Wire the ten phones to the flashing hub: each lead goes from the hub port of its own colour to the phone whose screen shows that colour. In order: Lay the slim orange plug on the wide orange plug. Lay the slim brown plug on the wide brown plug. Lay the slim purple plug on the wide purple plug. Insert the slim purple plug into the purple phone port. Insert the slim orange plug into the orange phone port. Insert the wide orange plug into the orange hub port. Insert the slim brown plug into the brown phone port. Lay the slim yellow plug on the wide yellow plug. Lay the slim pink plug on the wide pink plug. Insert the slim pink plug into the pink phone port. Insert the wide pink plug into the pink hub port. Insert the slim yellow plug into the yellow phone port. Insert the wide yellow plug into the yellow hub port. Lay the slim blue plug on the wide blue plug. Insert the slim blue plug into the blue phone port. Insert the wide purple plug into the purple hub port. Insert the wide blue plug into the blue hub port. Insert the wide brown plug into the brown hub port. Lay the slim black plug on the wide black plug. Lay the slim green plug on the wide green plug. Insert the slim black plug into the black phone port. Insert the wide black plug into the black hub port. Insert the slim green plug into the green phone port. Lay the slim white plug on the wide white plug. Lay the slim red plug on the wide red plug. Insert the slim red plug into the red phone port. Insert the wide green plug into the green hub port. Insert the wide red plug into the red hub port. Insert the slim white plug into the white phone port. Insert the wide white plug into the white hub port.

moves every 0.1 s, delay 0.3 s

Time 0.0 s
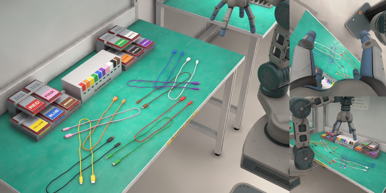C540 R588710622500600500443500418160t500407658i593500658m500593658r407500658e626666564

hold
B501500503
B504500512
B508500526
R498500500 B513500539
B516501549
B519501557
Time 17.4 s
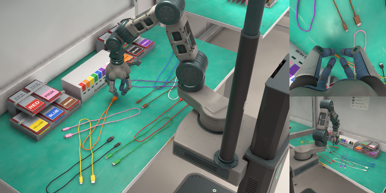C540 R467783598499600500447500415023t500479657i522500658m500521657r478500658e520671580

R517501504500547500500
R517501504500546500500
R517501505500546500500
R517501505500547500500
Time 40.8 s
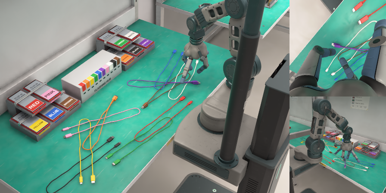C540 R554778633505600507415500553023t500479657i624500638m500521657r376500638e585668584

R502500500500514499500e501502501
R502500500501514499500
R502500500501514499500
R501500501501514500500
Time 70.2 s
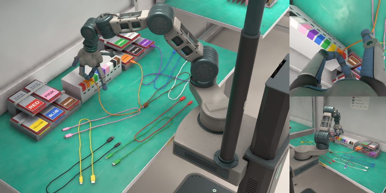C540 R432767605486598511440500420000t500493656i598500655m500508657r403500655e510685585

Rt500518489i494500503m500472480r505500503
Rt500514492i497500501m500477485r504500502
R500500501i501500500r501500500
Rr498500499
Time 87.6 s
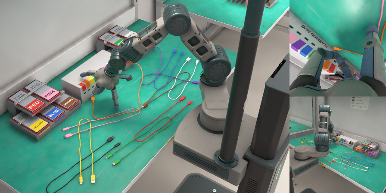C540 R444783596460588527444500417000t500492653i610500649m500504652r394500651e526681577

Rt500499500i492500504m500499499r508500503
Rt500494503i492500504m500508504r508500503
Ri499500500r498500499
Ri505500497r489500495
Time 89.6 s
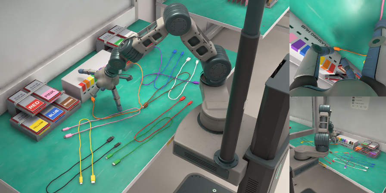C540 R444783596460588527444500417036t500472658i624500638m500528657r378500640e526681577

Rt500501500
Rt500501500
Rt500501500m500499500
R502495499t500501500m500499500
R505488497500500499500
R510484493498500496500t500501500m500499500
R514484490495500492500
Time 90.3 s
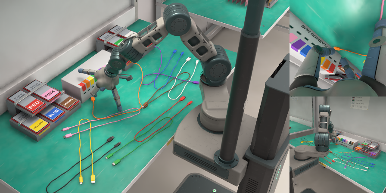C540 R444783596460588527444500417029t500476658i624500638m500524657r376500638e526681577

R518487487490500487500
R523489483487500482500
R525491483486500480500
R523493484487500481500
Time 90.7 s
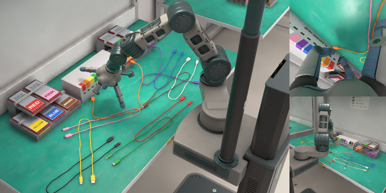C540 R448777593465591524444500417027t500477658i624500638m500523657r376500638e530678577

R517496489490500486500
R510497493494500491500
R506499496496500495500
R502500498498500497500
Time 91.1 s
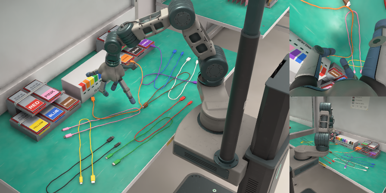C540 R458773586490599506444500417026t500477658i624500638m500523657r376500638e529676580

R501500500
hold
hold
R496496499501511499500
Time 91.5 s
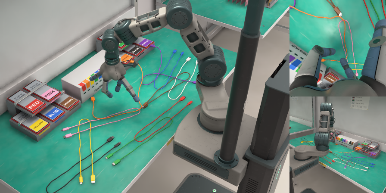C540 R462773583499600500444500417026t500477658i624500638m500523657r376500638e527677582

R491492497502523498500
R486489494503534497500
R484489494503541496500e481509495
R482491493502545495500e476512497
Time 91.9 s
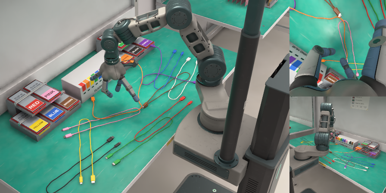C540 R461772583501600501439501421026t500477658i624500638m500523657r376500638e527677581

R481494494502547495500
R481496494501548494500
R482496494500547494500
R484495496499541496500
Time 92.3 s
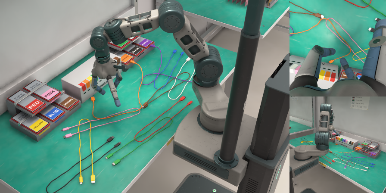C540 R456768581506600503409507459026t500477658i624500638m500523657r376500638e519680579

R487495497498534497500
R491495497498525498500
R495497498499517498500
R498499499499508499500
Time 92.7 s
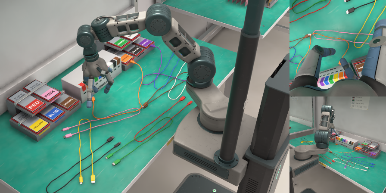C540 R448765578515599496407516532026t500477658i624500638m500523657r376500638e508683580

hold
hold
R500500500500500500500
Rt500501500i499500501r501500501
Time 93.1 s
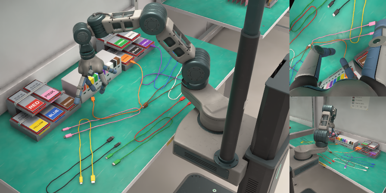C540 R445764577516598490419519555026t500477658i624500638m500523657r376500638e504683581

Rt500509500i492500507m500499502r512500510
Rt500525497i459500525m500506507r542500526
Rt500542489i426500530m500502509r572500529
Rt500543483i417500521m500506508r580500519
Rt500526487i442500508m500498503r556500507
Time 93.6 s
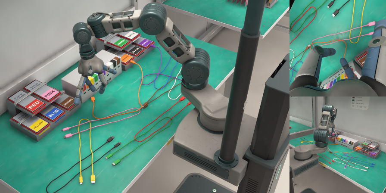C540 R445764577516598489419519555024t500480658i622500640m500523658r379500640e504683581

Rt500511493m500497501r530500500
Rt500504497i489500499m500496500
Rt500505496i491500499m500497500r510500499
R500501501t500505496i493500499m500498499
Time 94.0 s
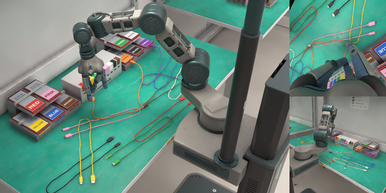C540 R445764577516598489419519555000t500522648i542500669m500532668r458500669e504683581

R497511503m500497499
R493523505t500506495m500498499
R490533506m500496499
R488536507
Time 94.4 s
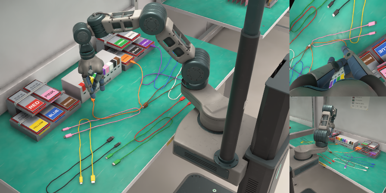C540 R445764577516598489419519555000t500521648i529500668m500533669r471500668e504683581

R489533507
R491528506t500504496
R494522505r499500500
R495517503
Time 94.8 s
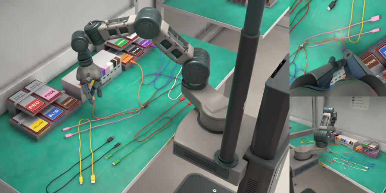C540 R442775579516598489419519555000t500523647i526500668m500534668r475500668e498689582

R497511502t500505496r500500499
R498506501t500506495r501500500
Rt500505496
hold
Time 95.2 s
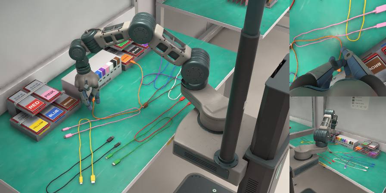C540 R438787581516598489419519555000t500522647i526500668m500533668r474500668e493694583

Rt500504496m500497499
Rr499500500
R500500500r499500500
R500502500
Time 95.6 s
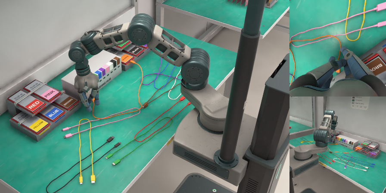C540 R437788582516598489419519555000t500522647i526500668m500533668r475500668e493695583

R500505500
R500506500
R500505500
R500504500m500497499
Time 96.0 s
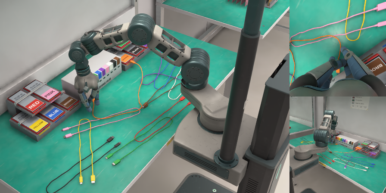C540 R437789582516598489419519555000t500523646i526500668m500534668r474500668e493695583

R501503500
R508502498
R516500496
R520499495
